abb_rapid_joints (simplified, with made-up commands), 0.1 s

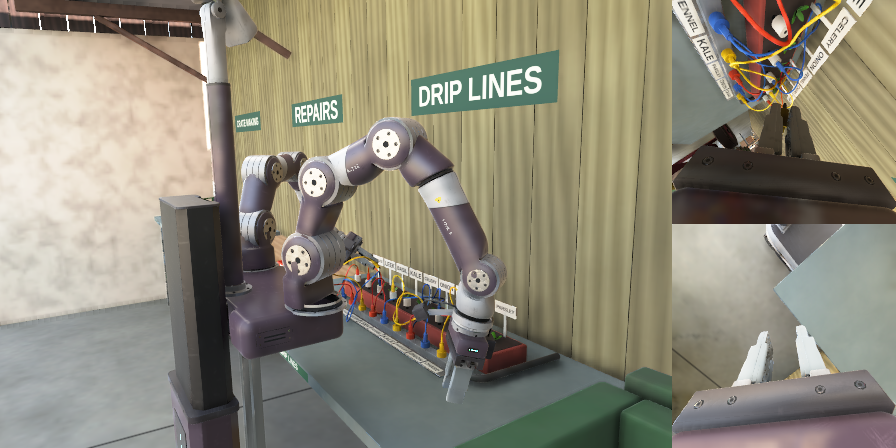R joints 60 16 38 99 -1 41 -29, 205 -449 181, -12 19 -97, 52 85 10, 32. L joints 36 23 53 76 -105 -65 -21, 487 260 225, 52 -71 -48, 71 5 70, 11. Torso joints 799. Base. Camera -368 -1096 636, 46 87 -17, 88 -48 -4
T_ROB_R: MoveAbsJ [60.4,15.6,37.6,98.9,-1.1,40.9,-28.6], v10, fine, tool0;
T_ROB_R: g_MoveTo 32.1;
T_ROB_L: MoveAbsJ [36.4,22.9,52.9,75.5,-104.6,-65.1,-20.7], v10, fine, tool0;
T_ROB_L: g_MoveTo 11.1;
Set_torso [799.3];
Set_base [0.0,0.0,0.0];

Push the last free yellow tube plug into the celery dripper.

T_ROB_L: MoveAbsJ [35.2,22.8,52.0,76.6,-102.7,-63.4,-15.0], v50, fine, tool0;
T_ROB_L: g_MoveTo 0.0;
Set_base [0.0,-0.1,0.0];
